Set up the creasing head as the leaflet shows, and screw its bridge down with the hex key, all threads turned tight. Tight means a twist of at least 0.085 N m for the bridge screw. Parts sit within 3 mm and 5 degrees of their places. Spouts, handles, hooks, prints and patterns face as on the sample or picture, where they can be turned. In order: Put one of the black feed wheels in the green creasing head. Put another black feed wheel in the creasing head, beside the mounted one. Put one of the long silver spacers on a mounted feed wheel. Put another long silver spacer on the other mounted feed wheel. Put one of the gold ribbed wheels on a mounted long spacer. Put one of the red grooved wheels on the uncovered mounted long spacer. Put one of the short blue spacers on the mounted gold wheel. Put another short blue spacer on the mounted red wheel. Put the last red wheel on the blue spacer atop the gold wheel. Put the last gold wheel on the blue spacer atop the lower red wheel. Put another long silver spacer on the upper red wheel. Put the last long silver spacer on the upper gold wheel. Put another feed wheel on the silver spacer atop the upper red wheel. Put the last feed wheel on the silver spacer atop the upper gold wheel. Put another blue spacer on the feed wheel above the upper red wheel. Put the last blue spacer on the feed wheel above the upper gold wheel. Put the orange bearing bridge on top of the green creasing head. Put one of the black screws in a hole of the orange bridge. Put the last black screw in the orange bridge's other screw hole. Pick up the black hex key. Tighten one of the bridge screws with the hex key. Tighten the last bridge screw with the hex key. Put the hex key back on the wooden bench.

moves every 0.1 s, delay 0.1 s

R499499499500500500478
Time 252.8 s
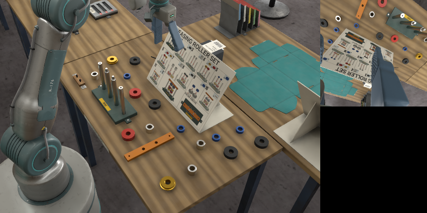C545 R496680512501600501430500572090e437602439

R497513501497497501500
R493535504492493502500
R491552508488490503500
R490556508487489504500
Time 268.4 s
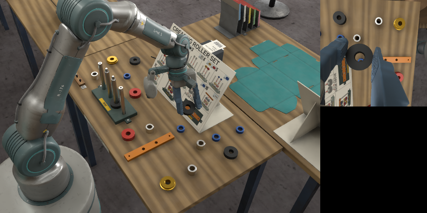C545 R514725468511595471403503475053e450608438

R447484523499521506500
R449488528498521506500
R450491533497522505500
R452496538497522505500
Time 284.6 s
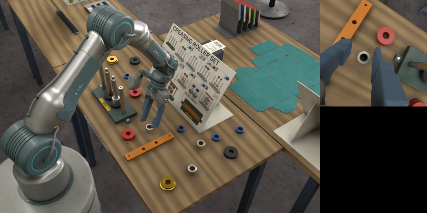C545 R480761489466587463426500567046e461634464

hold
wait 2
R500509500
R500519500
R499522500
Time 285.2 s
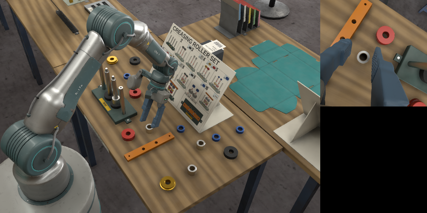C545 R480763489466587463426500567046e461636465

R499517499
R499511499
R500506499
R500503499
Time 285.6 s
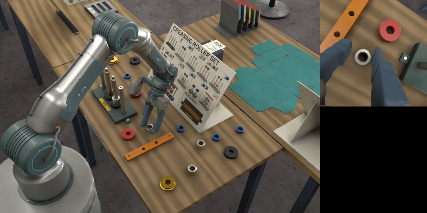C545 R480771489466587463426500567046e463641468

R500501499500500500479
hold
hold
hold
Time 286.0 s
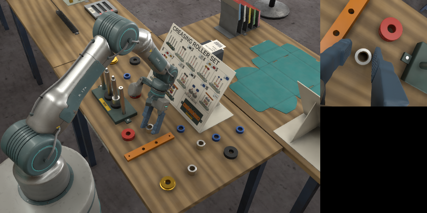C545 R480772489466587463426500567046e463642468

hold
hold
hold
R499499499500500500490
hold
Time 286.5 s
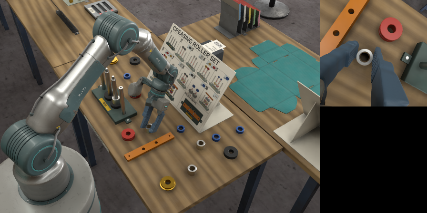C545 R480772489466587463426500567033e463642468

hold
R502483510505492500500
R504469523510483500500
R506467534513475500500
R507474540514470500500
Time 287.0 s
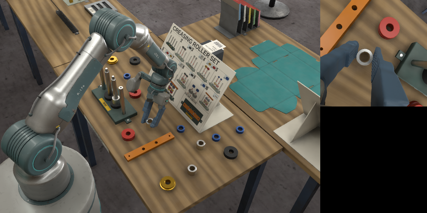C545 R481766494471589466418495558033e460637467

R508478544514468500500
R508478543513467499500
R506477540512466497500
R503476538511465496500
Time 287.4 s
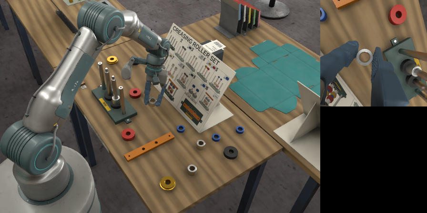C545 R485755512486595473401488512033e453633469

R498476533509465496500
R494477528508465495500
R489477523507465494500
R484475519505465494500
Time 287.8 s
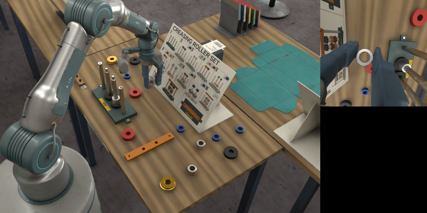C545 R484746528503599484409497459033e444627470

R478475514503466493500
R474476509502466492500
R469476504500466490500
R465475499498466490500
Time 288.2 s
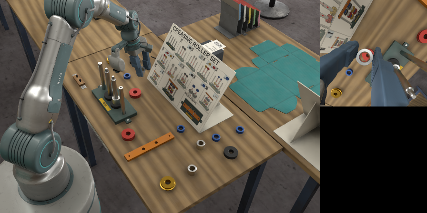C545 R475736535520598496442508419033e432618466

R461475496497466489500
R460475495496467488500
R459475495494468487500
R461478495493469487500
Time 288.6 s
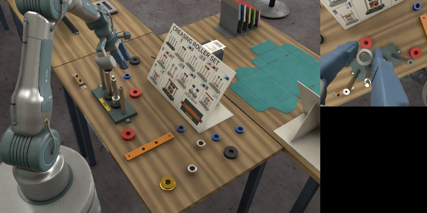C545 R459725534536593507492510401033e418607457

R471491496495477490500
R482505497497486494500
R492507498498493497500
hold
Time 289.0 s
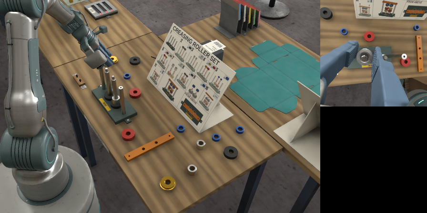C545 R445722533547587514528501404033e410604452

hold
hold
R500499499
hold
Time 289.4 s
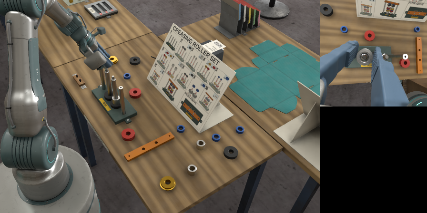C545 R445722533547587515530500405033e409604452

R500502498
R499508498
R499515498
R499520499
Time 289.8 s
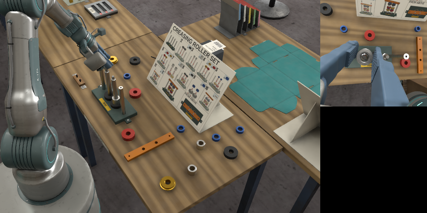C545 R445724533547587514530500405033e409605453

R500528498
R500540498
R500549499
R500551499
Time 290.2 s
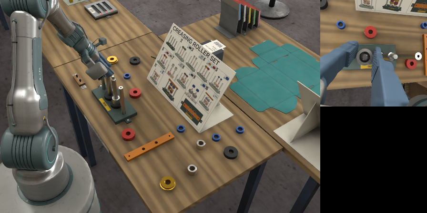C545 R444737533547587514530500405033e410610462

R500546499
R500538498
R499527498
R499516498
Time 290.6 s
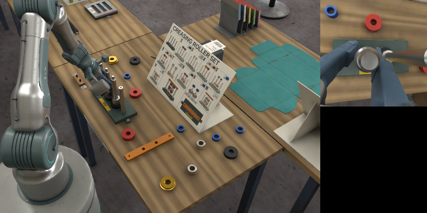C545 R445758533547587514530499405033e410621474

R500508498
hold
R500501498500500500510
R500501498500500500506
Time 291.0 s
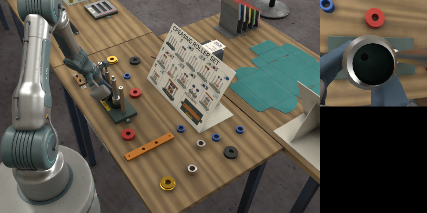C545 R444763533547587515530500405033e410624477

hold
hold
R500498499
hold
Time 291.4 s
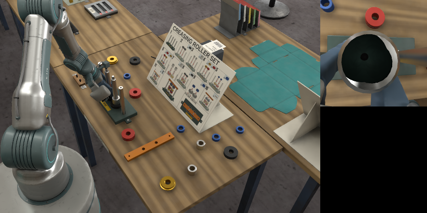C545 R444764533547587515530500405039e410625477

hold
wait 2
R500497498
R498493496
R487475493
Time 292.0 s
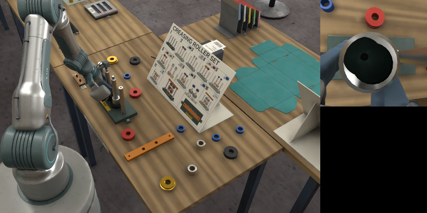C545 R444763533547587515530500405039e410624477

R476456491
R470446489
R471446489
R476449487
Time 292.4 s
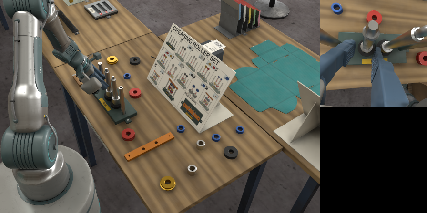C545 R436748530548587515530500405039e405614466

R483455483499501500532
R499468471500508502500
R516480459500515505500
R528489451500518506500
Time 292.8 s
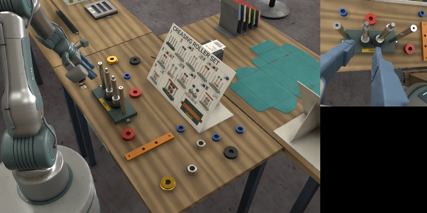C545 R429729522547587513526501403043e402603450

R533493448500519505500
R534495447500519504500
R534495447500519504500
R534497447499520503500
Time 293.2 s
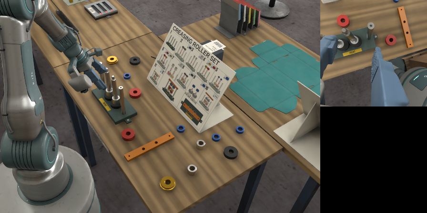C545 R442726501542591502499503400071e409597437

R534500448499520502500
R533505449499520502500
R532509449498519501500
R532513450498519500500
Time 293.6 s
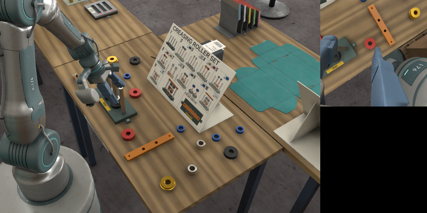C545 R457727479536593490470502405071e415594428

R531517452498520500500
R531521453498520500500
R530525453497519499500
R530528453497519498500
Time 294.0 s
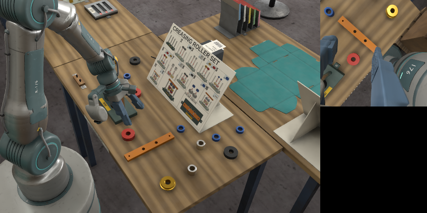C545 R470734459530593479444499417071e423595429

R529530454497519498500
R529531454497519498500
R529531455496519497500
R529531455496519496500
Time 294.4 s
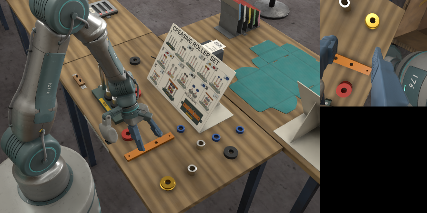C545 R483747439524591467423497436071e440602434

R528531456496519496500
R523527462496518496500
R518520470496517495500
R510511483497511496500
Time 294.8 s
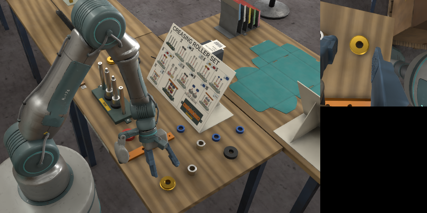C545 R495760421517589457408498461071e461613435

hold
hold
hold
hold
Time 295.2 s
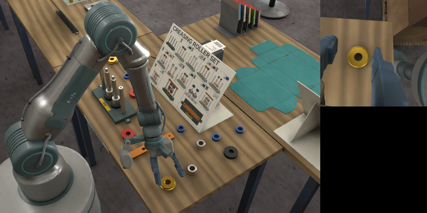C545 R498763417515587453405500470071e465616434

hold
hold
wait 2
R498509501
R498519502
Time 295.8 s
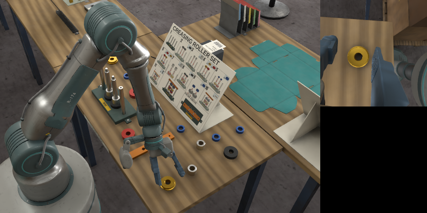C545 R498764417515587453405500470071e465616435

R499520502
R500516501
R499511500
R499507499
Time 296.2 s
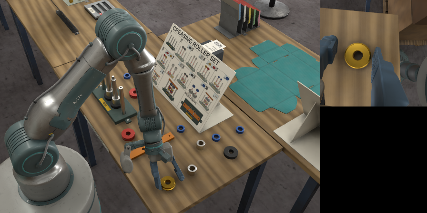C545 R498772418515587453405500470071e471623438

hold
R499500500500500500476
hold
hold
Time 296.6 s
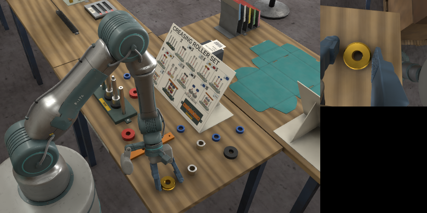C545 R498774417515587453405500470060e472625439

hold
hold
R498501499
R498501499500500501490
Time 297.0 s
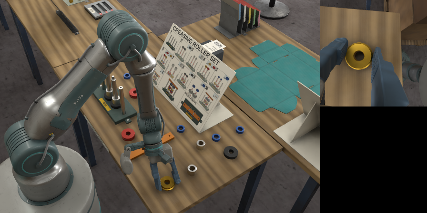C545 R498773418516587453405501470054e472625439

hold
hold
hold
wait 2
R495480505500498502500
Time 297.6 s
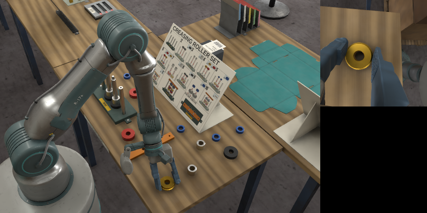C545 R498773418516587453405501470053e472624439

R492460514501494502500
R485458529503489502500
R478467542504483503500
R476473551504480504500
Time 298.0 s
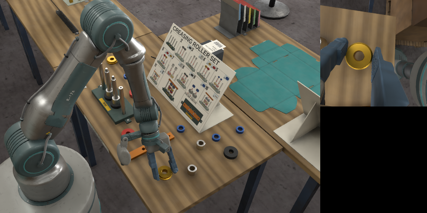C545 R495761424517588456408499461053e460614437

R476475552504480504500
R476476552505480503500
R476476552505479502500
R476475552504479501500
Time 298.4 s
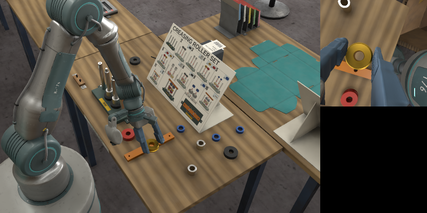C545 R484751446525591468424498435053e442605440

R476475552504479501500
R476475552504479501500
R476475552503479500500
R476475552503479499500
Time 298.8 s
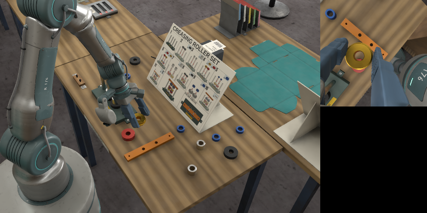C545 R474741469532593481448500415053e428600438

R476475553503479498500
R476475553503479498500
R476475552502479497500
R476474552502479496500
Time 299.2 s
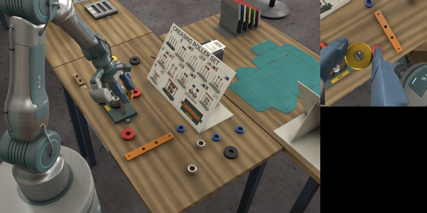C545 R463730491538592495477504403053e419598438

R476474552502479496500
R476474551501479496500
R477476550501479495500
R479484546502482494500
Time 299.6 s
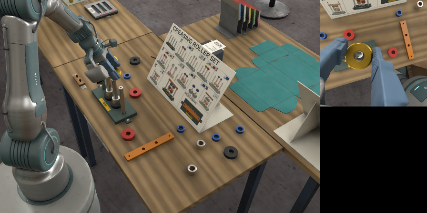C545 R453720514543590508508505400053e413598440

R482495538502485495500
R490514521501491497500
R497528506
R500523498
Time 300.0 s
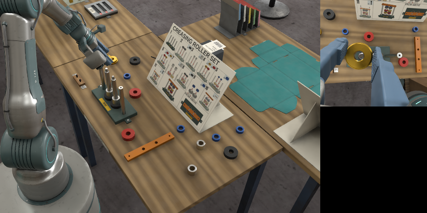C545 R445719530547587518530504405053e409601447

hold
hold
hold
hold
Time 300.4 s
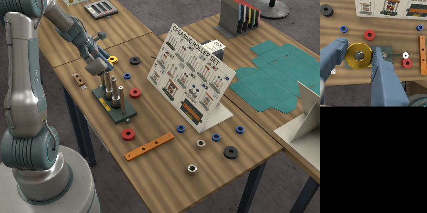C545 R445725530546587519530505405053e410603450

hold
R501498498
hold
R501497498
hold
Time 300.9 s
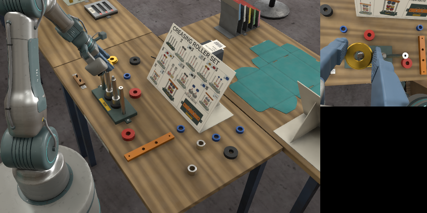C545 R446725530546587519530505405053e410603450

hold
hold
R499503499498500500500
R499509499496500499500
R499516499497499499500
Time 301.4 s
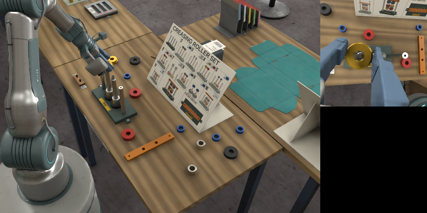C545 R446726530547587517530502405053e410603451

R500520499
R500526498500500500500
R500532498
R500535499
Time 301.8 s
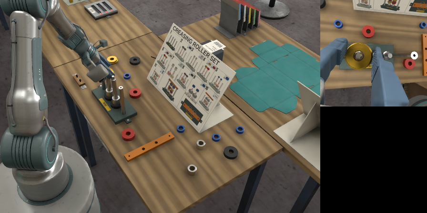C545 R446737530547587515530500405054e410608458

R500534499
R500532499
R500529499
R500521499
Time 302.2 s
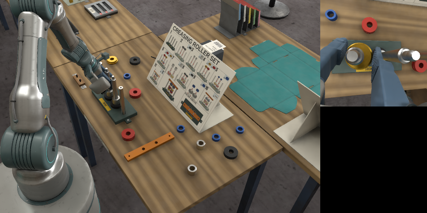C545 R446752530547587515530500405054e411616468

R500512499
R500504499
R500502499500500500510
hold
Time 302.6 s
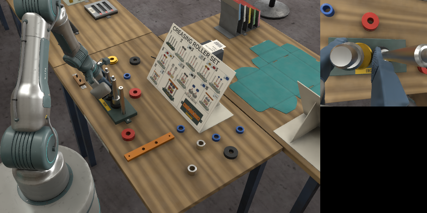C545 R446757530547587516530501405054e411619472

hold
hold
hold
hold
R499497497
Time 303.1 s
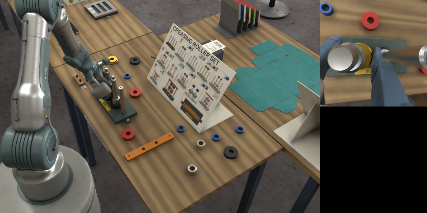C545 R446758530547587515530500405064e411620473

R497493496
R487474493
R477455490
R471445488
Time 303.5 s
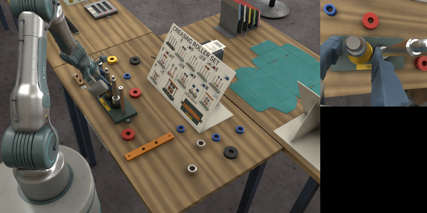C545 R442751529547587515531500405064e409617470

R472446487500501500504
R482455481500504502500
R495467473501508504500
R514482461501515507500
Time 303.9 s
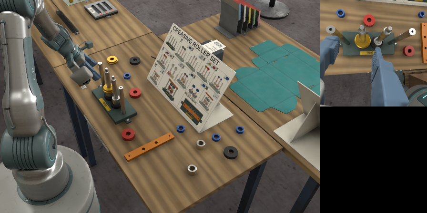C545 R432730522546587514527501404068e404604452

R527494452501520509500
R534500447501522509500
R534501446500523509500
R534501446500523508500
